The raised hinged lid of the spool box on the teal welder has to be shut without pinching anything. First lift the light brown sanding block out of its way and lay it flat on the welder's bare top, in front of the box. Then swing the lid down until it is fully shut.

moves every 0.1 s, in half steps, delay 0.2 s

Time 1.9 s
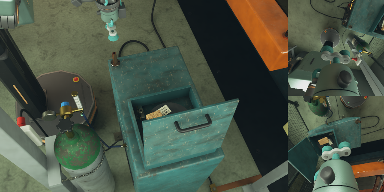C559 R475658404500600500474500597040e407584441 L439632498500600500525500403040e373585539

hold
R510510492
R527528476500498500500
R545548462500496500500
R559562454500496500500
R562570451500496500500
R557572450500496500500 L500500500
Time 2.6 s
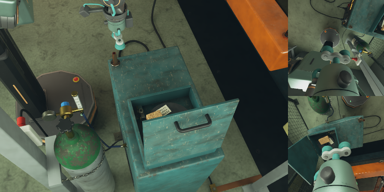C559 R482665399500600500472500596040e414587437 L439632498500600500525500403040e373585539

R556576451499494498500
R554578452
R556580451499496498500
R556582451499494498500
R553586455499494498500
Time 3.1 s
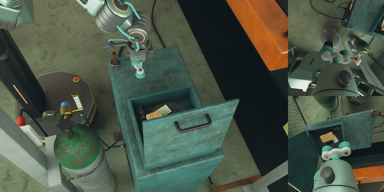C559 R497685385499600500469500595040e433600425 L439632498500600500525500403040e373585539

R548586459499496498500
R541588464499496498500
R538590467499496498500
R534592473499496498500
R530594479499494498500
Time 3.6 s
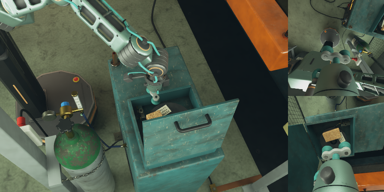C559 R510708374499600500464500593040e447620412 L439632498500600500525500403040e373585539

R524590484
R515578489499496498500
R507558497
R501540502
R499520503
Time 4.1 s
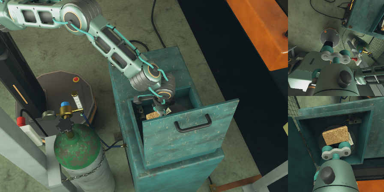C559 R516731369499600500460500592040e455641405 L439632498500600500525500403040e373585539

R498508501
hold
hold
R500502500
R500522500
R498546501500498500460
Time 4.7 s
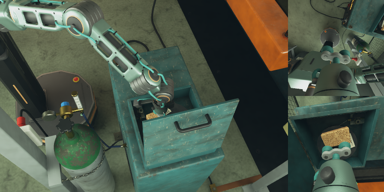C559 R516735369500600500460500592040e456645404 L439632498500600500525500403040e373585539

R498558501
R500558500
R500546500
R498534501
R498524501
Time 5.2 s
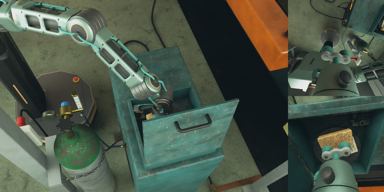C559 R516746369499600500460500591000e457653403 L439632498500600500525500403040e373585539

R499518503
R499514503
hold
R500500500
R499484498
